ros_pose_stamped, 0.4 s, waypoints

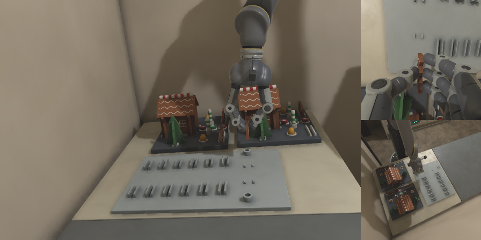R 549 -96 112, 15 12 -98, 98 -14 13, 2, tips 0 -14 176, 30 12 178, 0 12 178, -30 12 178. Base. Camera 650 856 446, 9 -95 -30, -99 -5 -13
pose: {position: {x: 0.5491, y: -0.0963, z: 0.1118}, orientation: {x: 0.750, y: 0.655, z: 0.098, w: 0.004}}
gripper: {position: 0.0022}
thumb: {thumb_x: 0.0000, thumb_y: -0.0139, thumb_z: 0.1759}
index: {index_x: 0.0303, index_y: 0.0118, index_z: 0.1779}
middle: {middle_x: 0.0000, middle_y: 0.0116, middle_z: 0.1780}
ring: {ring_x: -0.0303, ring_y: 0.0116, ring_z: 0.1781}
base: {forward: 0.0000, left: 0.0000, turn_left: 0.000}

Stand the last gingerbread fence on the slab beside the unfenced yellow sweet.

pose: {position: {x: 0.4083, y: -0.1710, z: 0.1322}, orientation: {x: 0.747, y: 0.658, z: 0.096, w: 0.000}}
gripper: {position: 0.0000}
thumb: {thumb_x: 0.0000, thumb_y: -0.0033, thumb_z: 0.1713}
index: {index_x: 0.0303, index_y: 0.0068, index_z: 0.1758}
middle: {middle_x: 0.0000, middle_y: 0.0061, middle_z: 0.1761}
ring: {ring_x: -0.0303, ring_y: 0.0058, ring_z: 0.1757}
base: {forward: 0.0001, left: 0.0000, turn_left: 0.000}
